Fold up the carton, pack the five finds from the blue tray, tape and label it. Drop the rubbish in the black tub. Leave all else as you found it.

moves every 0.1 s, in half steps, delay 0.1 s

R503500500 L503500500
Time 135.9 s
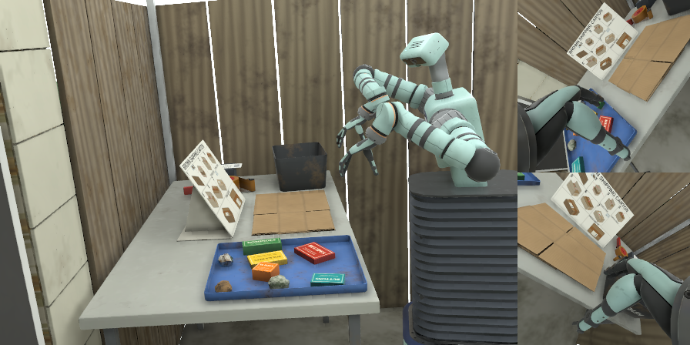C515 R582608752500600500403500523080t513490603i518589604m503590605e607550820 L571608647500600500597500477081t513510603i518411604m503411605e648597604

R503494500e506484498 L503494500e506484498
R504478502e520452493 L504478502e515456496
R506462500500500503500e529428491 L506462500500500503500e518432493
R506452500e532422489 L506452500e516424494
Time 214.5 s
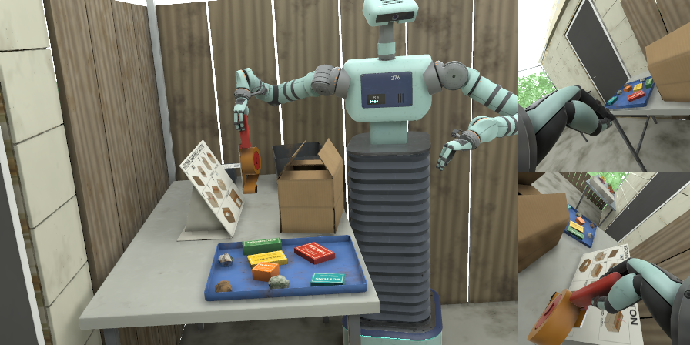C515 R479583757504600500461502408016t510524604i519552606m504554605e512564842 L638611665444582491558547567000t510464602i518460605m503457606e737589726

R501446502e496424511 L503450500e506438492
R503454500t505525491i498485494m500492498e498436507 L500458500500500500500e503446495
R502456499e497442505 L500460500e502448496
R500458500e498444504 L500462500e502450496
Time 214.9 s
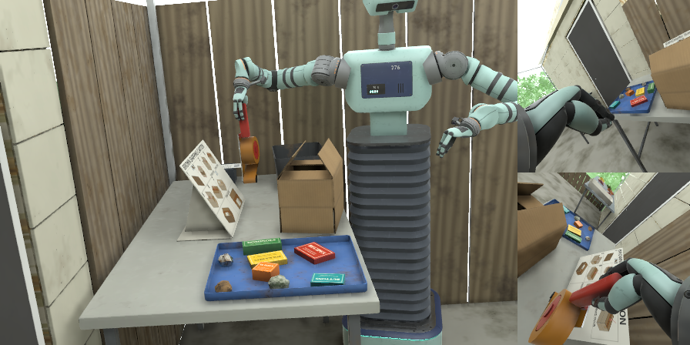C515 R479572757504600500461501408016t510524604i519551605m504555605e511545844 L638599665444582490557547567000t510464602i518460605m503457606e738573724

R500460500e498448504 L502464499e500452497
R502460499t505526490e498448504 L502462499e502450499
R502458499e498446504 L501462502e502448499
R500458500e498446504 L501462502e502450499
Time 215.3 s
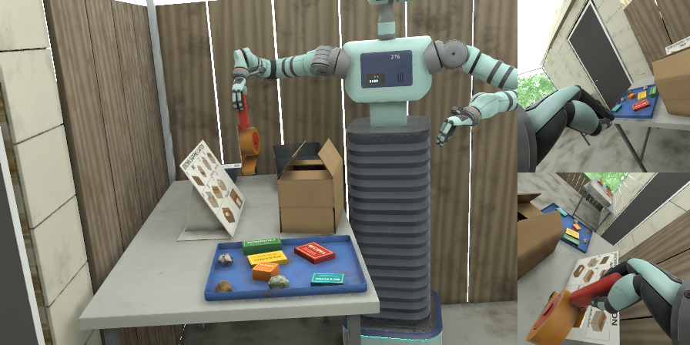C515 R479564757504600500461501408016t511523604i519551605m504554606e511537845 L638591665444582490557547567000t510464602i518460605m503457606e738565724

R500458500e500446503 L502462499e502450496
R502464499e500450503 L502468499e502452496
R502474499e500458503 L500478500t501500500e499460498
Re501476502 Le499476498
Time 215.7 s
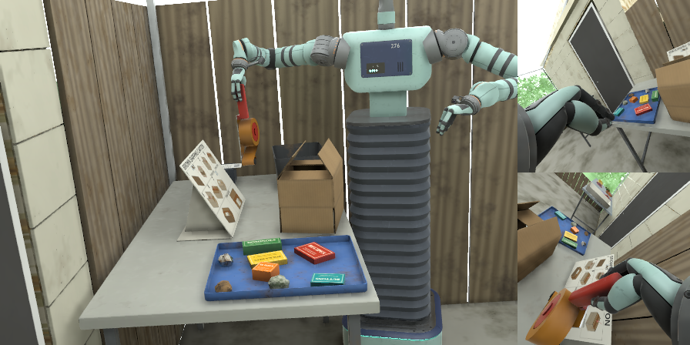C515 R479555757504600500461501408016t511523605i519551605m504554606e511525845 L638583665444582490557547567000t510464602i518460605m503457606e739554723

Rt506526490i498484493m500493497
hold
hold
hold
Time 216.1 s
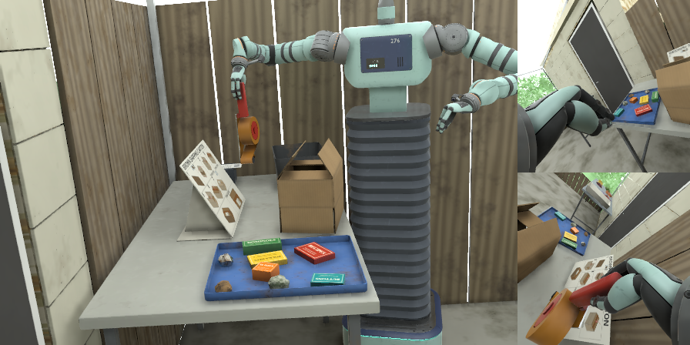C515 R479554757504600500461502408016t512523605i517552605m504553605e511522846 L638582665444582491557547567000t510464602i518460605m503457606e738551723

hold
L503500500 B502502497
B504506490
B508512481
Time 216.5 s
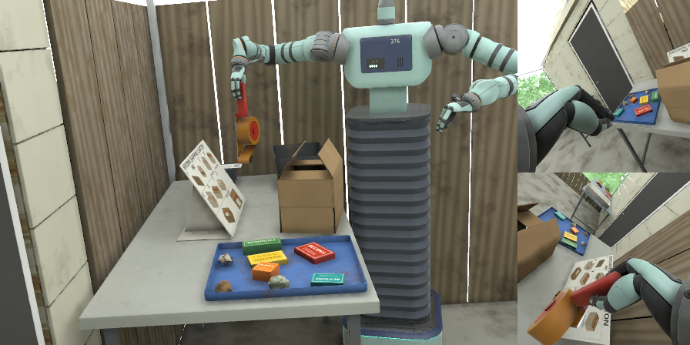C515 R479554757504600500460501408016t514523605i516552605m504553605e511522846 L638582665444582491558547567000t510464602i518460605m503457606e739550722

Rt502526490m500495499 B512517472
B515521465
B518525458
B521529450
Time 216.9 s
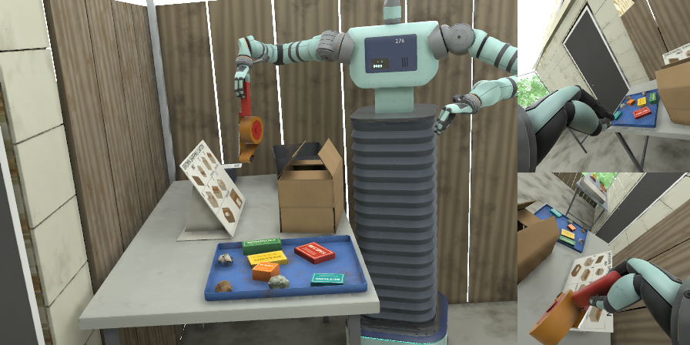C515 R483554762504600499453501412016t513523605i516552605m503553605e523522848 L634582658444582495563547562000t510464602i518460605m503457606e739550706

B525532443
B528535438
B529539433
B531541429
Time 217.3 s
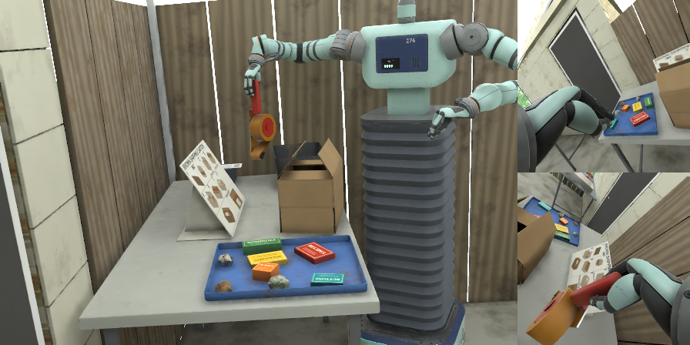C515 R493554772504600499438501421016t513523605i516552605m503553605e547522849 L624582643444582505573547550000t510464602i518460605m503457606e736550672

B534543425
B535544422
B535545420
B536546420
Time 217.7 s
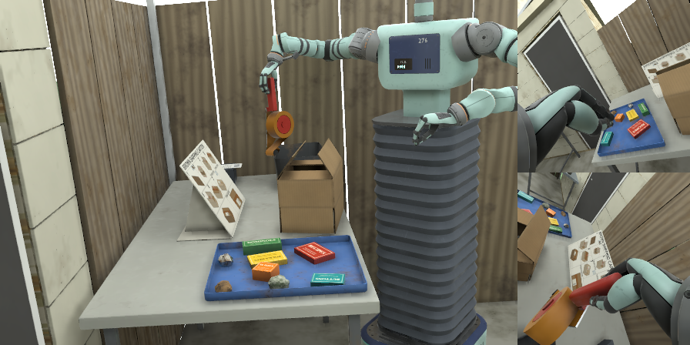C515 R510554782503600498422501437016t513523605i516552605m503553605e579522845 L607582626446582518582547532000t510464602i518460605m503457606e722550629

B536546420
B535545421
B535544422
Rt501526490m500495498 B534543424
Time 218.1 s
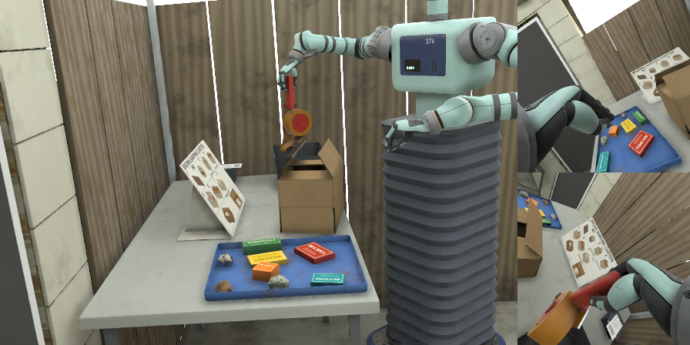C515 R529554787503600497409501459016t513523605i516552605m503553605e612522832 L585582612452582531588547511000t510464602i518460605m503457606e697550588

B532541428
B530539433
B527536438
B525533443
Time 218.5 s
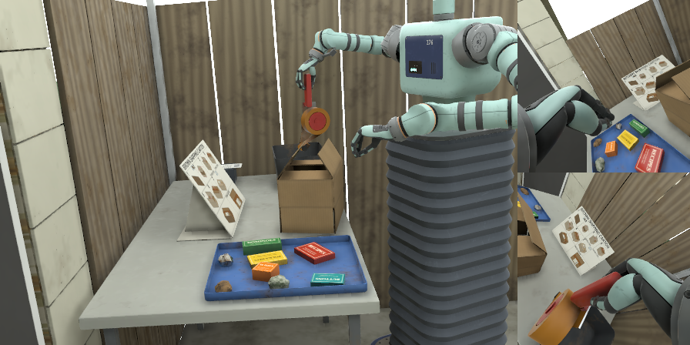C515 R546554789502600497402501480016t511523605i516552605m503553605e638522813 L562582605460582541588547491000t510464602i518460605m503457606e666550556

B522529449
B519525457
B515521464
B512517472
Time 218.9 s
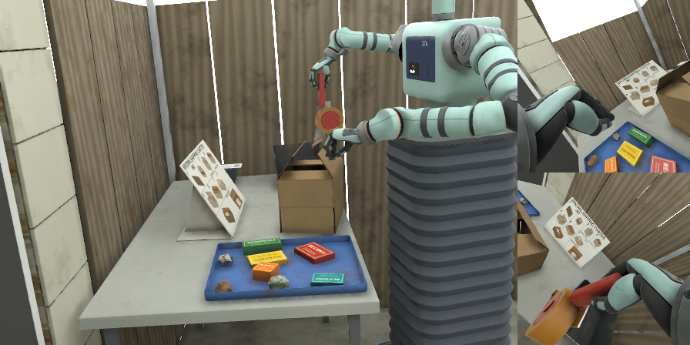C515 R559554787502600496400502496016t511524605i516552605m503553605e653522797 L545582604467582546585547477000t510464602i518460605m503457606e641550539

L503498503 B508512480
B505507488
hold
hold
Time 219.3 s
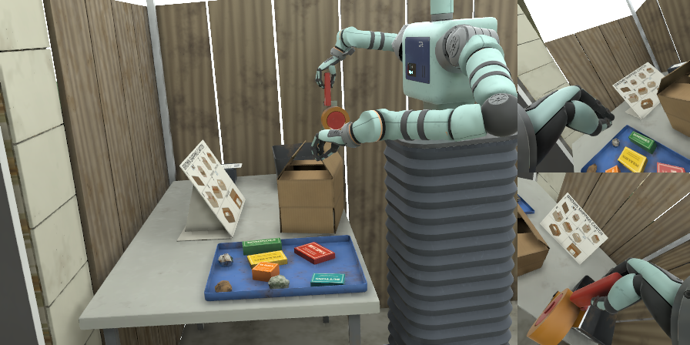C515 R564554786501600496400502502016t511524605i516552605m503553605e659522790 L538582604471582549584547472000t510464602i518460605m503457606e629550533

hold
Lt500504502i500495502m500501500
Lt498519504i502476504m500489502
Lt500546499i502452498m499461500
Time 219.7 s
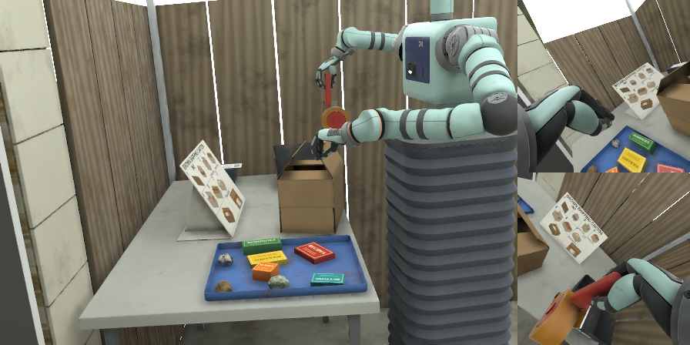C515 R564554787501600496400502503016t511524605i516552605m503553605e659522789 L538582604470582548584547471000t510464602i518459605m503457606e629550532

Lt500554492i500438486m500443492
Lt502548486i499453483m501445484
Rt504526490i501484494m500494498 Lt503531486i498472485m501467486
Lt502516490i499489491
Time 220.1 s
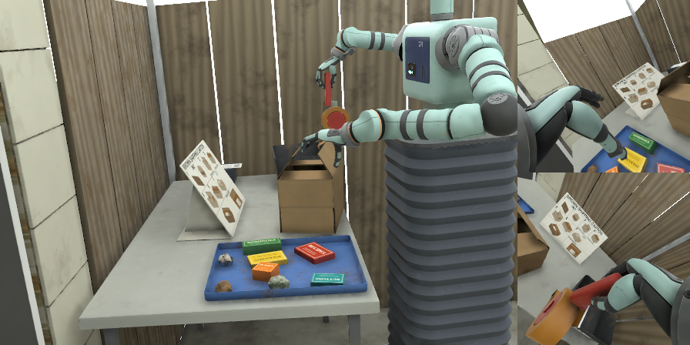C515 R564554786501600496400502503016t511524605i516552605m503553605e659522789 L538582604470582548584547472081t510515600i519402600m503406602e629550533

Lt505507494i499494494m500493495
Lt501502497m500496497
Li500503502m500501501
R499498493498492501500e497518500 L502502514499500498500t499494505i500506505m500506505
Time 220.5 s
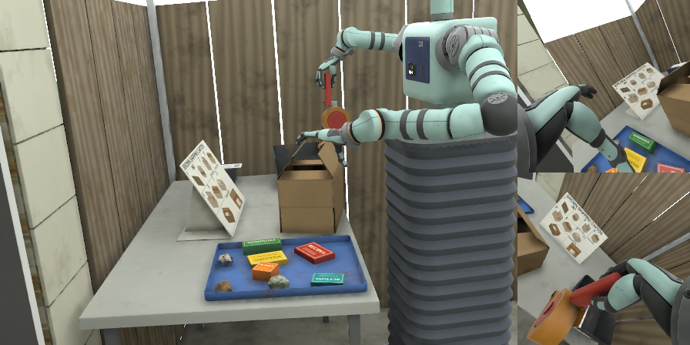C515 R564554786501600496400502502016t511524605i519552605m503554605e659522789 L538582604470582548584547472081t514531590i518390590m503390591e629550533

R497498484500478503500e490534501 L503504534t500490508i500508506m500510508
R494496477500468506500e482550500 L501506554496500495500i500506504m500505504
R491498471499460508500e476552499 L500508568495500494500t500495504i500506504m500505504
R490496466499454508500t505526490m501493497e477536501 L497506578494500492500t500501499
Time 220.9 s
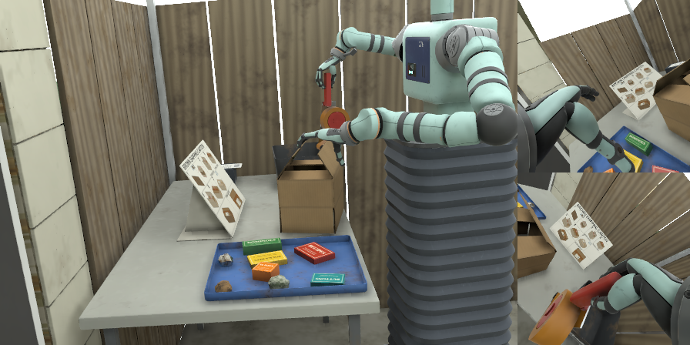C515 R564554783499600496401499488016t511524605i519552605m503554605e657530789 L539583611472584547585544471081t513523596i518397596m503398598e627558537

R492498465499452508500 L495508585491500489500t500501499i500502502
R490496466501450507500 L492508590490498488500t500499500m500501500
R490498466501450507500 L492508596490498488500t500499500i500501501m500501500
R490498466501452507500 L490506600487498487500t500501500i500500499
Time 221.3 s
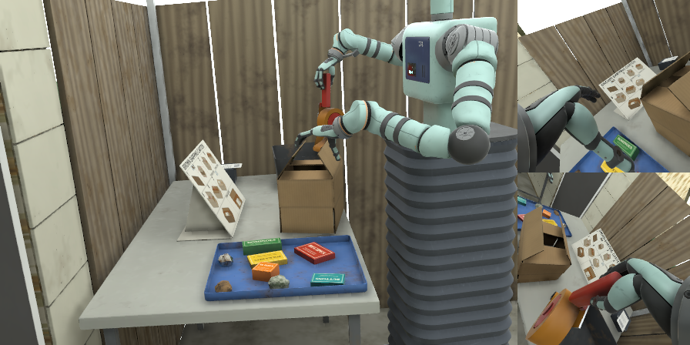C515 R561553776494600495412493453016t512523605i519552605m504554605e651536790 L538584630478588541588536469081t513522597i518401598m503400600e616570551

R487496466500452506500 L489506603486496486500t500499501i500500499
R486494465500454506500 L488506604484494484500
R485494466501458504500 L489506606484494484500
R485494466503460503500 L493506607486492486500i500500501
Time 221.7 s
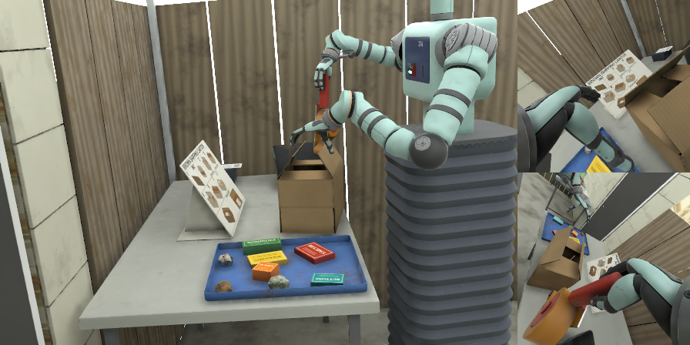C515 R558553768491599493439489422016t512523605i519552605m504554605e641535793 L535586656489595530593521469081t513521598i518401598m503401600e595577579

R482494466503462503500 L498506606486492486500e437478605
R479492465501466502500 L501504607486492486500e425450589
R478490464500470500500t505526490 L502504602487492487500e439450593
R479492465500474500500 L505504593491494489500e465464592
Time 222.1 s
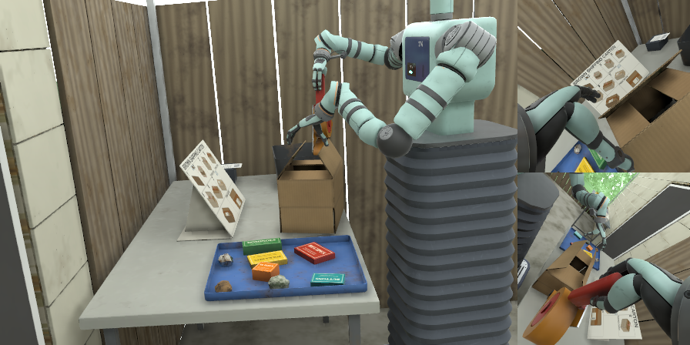C515 R554552761492599492461490409016t512523605i519552605m504554605e632532794 L535588677497598519596508472081t513521598i518401599m503401600e584572596

R483492470500478500500 L510502580492496491500e472462578
R489492481498488501500 L510500549496496495500e479466546
L506500516
R503496495501500502500
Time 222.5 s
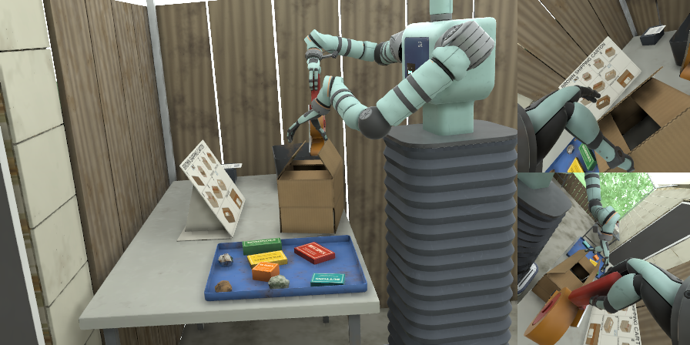C515 R549551756493599491476489404016t513523605i519552605m504553605e624528795 L536588695503599513597500476081t513521598i518401599m503401600e578563613

hold
hold
hold
L500500497
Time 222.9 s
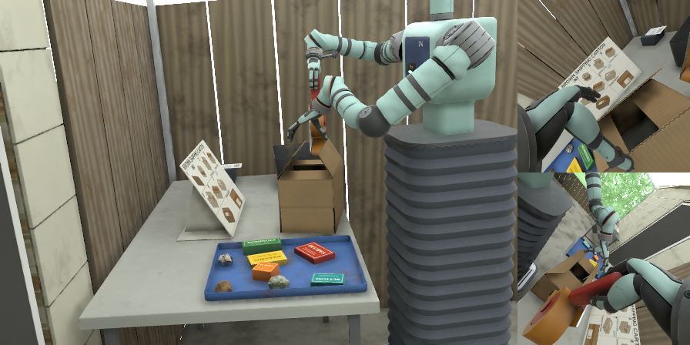C515 R549551755493599491476490403016t514523605i519552605m504553605e624528795 L537588695503599513597500476081t513521598i518401599m503401600e577563613

R505496496 L498500494
hold
hold
hold
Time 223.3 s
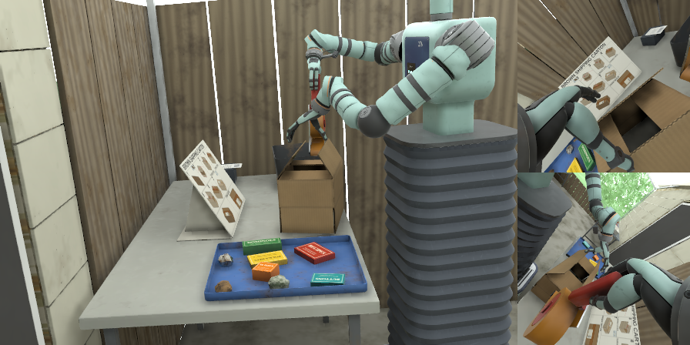C515 R549551756493599491476489404016t514523605i519552605m504553605e624528795 L536588694503599513597500476081t513521598i518401599m503401600e577563612

hold
L503532497500502500500t500496502i500506504m500504503e491492489
L505562496t500491505i500511506m500510506e493496482
L503568495t500489506i500515506m500512505e504508489
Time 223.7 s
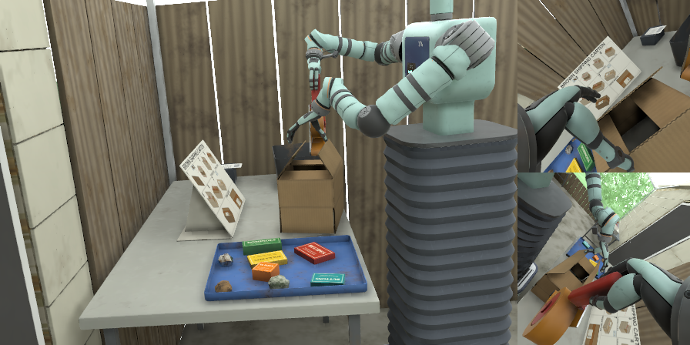C515 R550551756493599491476489404016t514523605i519552605m504553605e624528795 L536591694503599513597500476081t513520598i518401599m503401600e577562611

L502564496502500499500t500493504i500509504m500513503
L502560496t500502498i500501500m500501500
L503558497t500492502i500501500m500499500
L502552499t500489503i500505501m500502501
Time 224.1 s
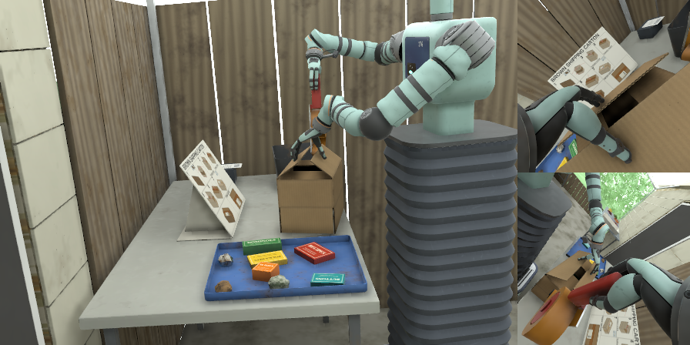C515 R550551755493599491476489404016t514523605i519552605m504553605e624528795 L536605694503599514597500476081t513514602i518413605m504413605e578565610

L500544497t500485505
L502532496t500488504i500505502
hold
Lt500489503i500503501m499506502
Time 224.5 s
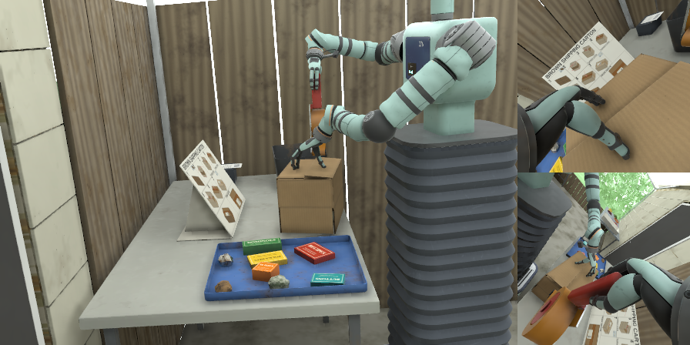C515 R550551755493599491476489404016t514523605i519552605m504554605e624528795 L536611694503599514597501475081t513509603i518418606m504409604e580566611

hold
Lt500488503i500504501m499508502
Lt500487503m499509502
Lt500486502i500504500
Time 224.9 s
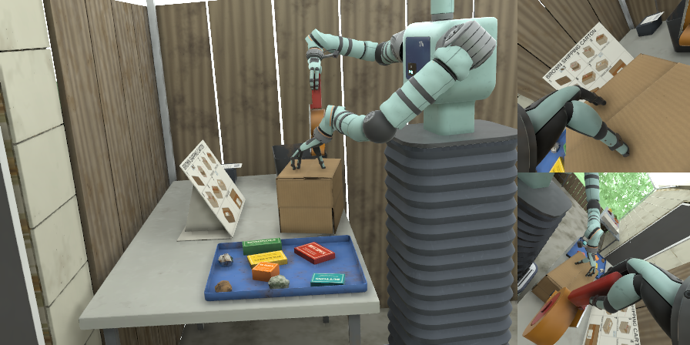C515 R550551755493599491476489404016t514523605i519552606m504553605e624528795 L536612694502599514597501475080t513506605i518420607m504408604e580567610

Lt500485502i500504500m499510502
R498512494500502500500 Lt500484502i500504500m499511502
R497536490500508500500 Lt500484502i499505501m500512502
R492544475503510497500 Lt500482502i499506501
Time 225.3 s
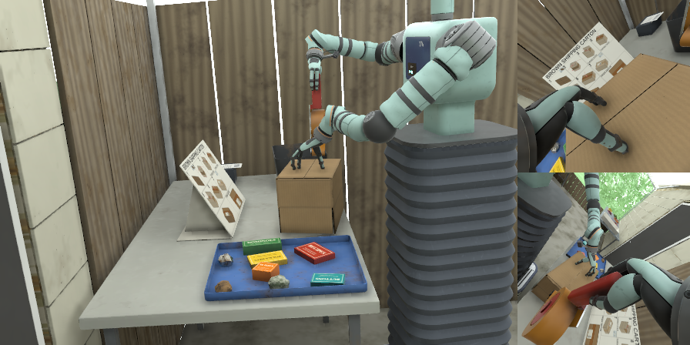C515 R550552755492599491475489404016t514523605i519552606m504554605e624529795 L536612694502599514597501475076t513504605i518422607m504408604e580566611

R486536452506502498500
R481522427506500500500e463504497 Lt500481502i500507501m500513502
R477506407503506500500e452498496
R478496411497512500500i497483493 Lt500481501i500507501
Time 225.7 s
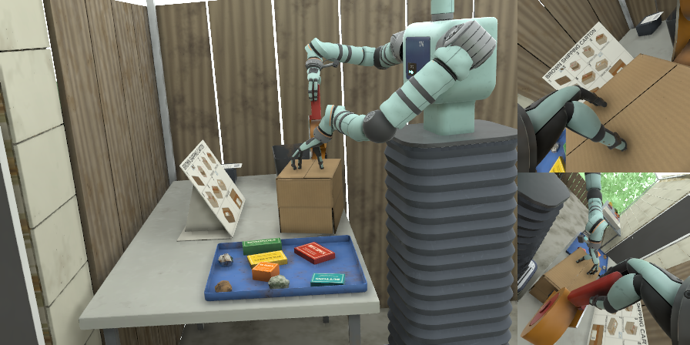C515 R547561745493600495472493404016t514524605i519552606m504554605e621532794 L536611694503599514597501475070t513500606i517425608m504410604e580566611

R484494438490514501500 Lt500480501i500507501m499512502
R490496464487514503500 Lt500479501i500508500m499512502
R495496481483512504500t507526490i499484494 Lt500479500i500508500m499512502
R495496488484508503500t508528490i500486495 Lt501479499m499512501
